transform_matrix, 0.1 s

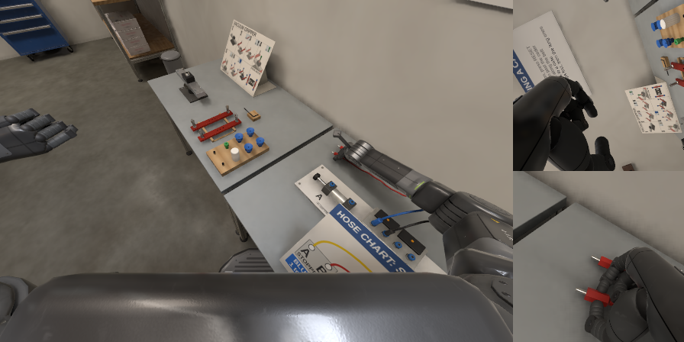R 575 -385 -5, 22 21 -95, 70 -71 0, 2, tips 18 34 106, 19 57 107, 6 44 66, -10 40 58, -22 41 53. L 372 450 368, 96 -2 -27, 0 100 -6, 16, tips 17 -26 106, 17 -69 108, 6 -44 74, -10 -40 66, -21 -39 60. Base. Head 0 56. Camera 66 1 641, 55 0 -83, 0 -100 0
right matrix: 0.675 0.703 0.222 0.575 0.670 -0.711 0.214 -0.385 0.308 0.004 -0.951 -0.005; gripper: 0.002; thumb: 0.018 0.034 0.106; index: 0.019 0.057 0.107; middle: 0.006 0.044 0.066; ring: -0.010 0.040 0.058; little: -0.022 0.041 0.053
left matrix: -0.275 0.000 0.961 0.372 -0.053 0.998 -0.015 0.450 -0.960 -0.055 -0.274 0.368; gripper: 0.016; thumb: 0.017 -0.026 0.106; index: 0.017 -0.069 0.108; middle: 0.006 -0.044 0.074; ring: -0.010 -0.040 0.066; little: -0.021 -0.039 0.060
base: 0.000 0.000 0.000
head: -0.002 0.976

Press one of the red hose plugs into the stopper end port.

right matrix: 0.676 0.703 0.221 0.575 0.670 -0.711 0.213 -0.385 0.307 0.004 -0.952 -0.006; gripper: 0.000; thumb: 0.020 0.053 0.095; index: 0.022 0.039 0.095; middle: 0.006 0.045 0.063; ring: -0.010 0.041 0.057; little: -0.021 0.041 0.051
left matrix: -0.275 0.000 0.961 0.372 -0.052 0.999 -0.015 0.450 -0.960 -0.054 -0.275 0.368; thumb: 0.017 -0.025 0.106; ring: -0.010 -0.040 0.065; little: -0.022 -0.040 0.059
head: -0.001 0.973
